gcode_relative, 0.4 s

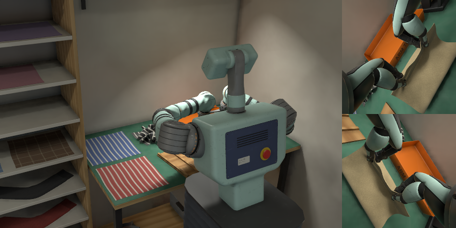R 496 -279 83, -30 -7 -95, 92 26 -31, 0, tips 13 33 105, 18 41 105, 4 38 106. L 492 -172 83, -26 5 -96, -93 24 27, 0, tips 12 -33 105, 19 -41 105, 4 -37 105. Base. Camera -899 811 1013, 78 -44 -44, -49 -87 2

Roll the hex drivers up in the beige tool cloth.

T1 G91 G1 X7.7 Y-0.4 Z-14.5 A-0.1 B0.7 C-0.2 S0.0
T2 G91 G1 X8.2 Y-0.3 Z-15.6 A0.6 B1.2 C0.1 S0.0
